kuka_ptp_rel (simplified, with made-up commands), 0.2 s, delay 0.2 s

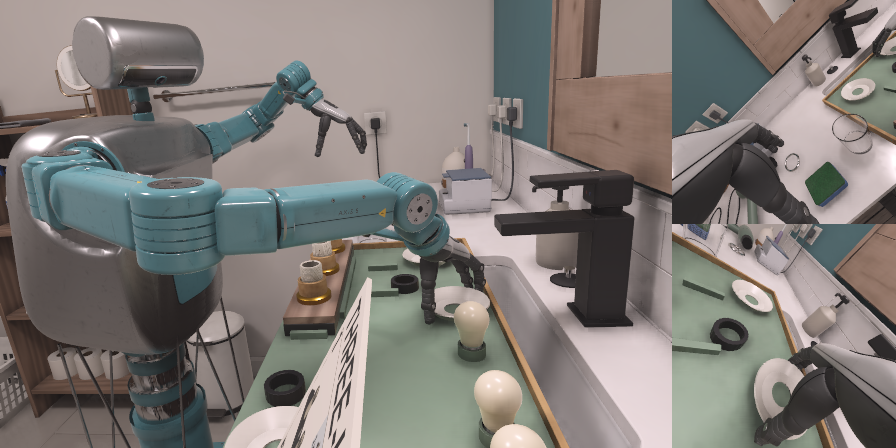R joints 95 38 -91 74 95 -48 -13, 638 -178 31, 0 0 -100, 69 72 0, 96, tips 14 3 126, 22 117 118, 4 117 120. L joints 122 81 -80 129 -95 88 -132, 428 333 227, 0 0 -100, -100 0 0, 96, tips 15 12 123, 21 -106 124, 4 -106 125. Torso joints 253. Base. Camera 567 -836 368, -14 95 -28, 99 11 -9

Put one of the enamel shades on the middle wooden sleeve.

R: PTP_REL {A1 1.64, A2 0.29, A3 0.82, A4 0.61, A5 0.33, A6 -2.06, A7 0.64}
R: GRIP(83.9)
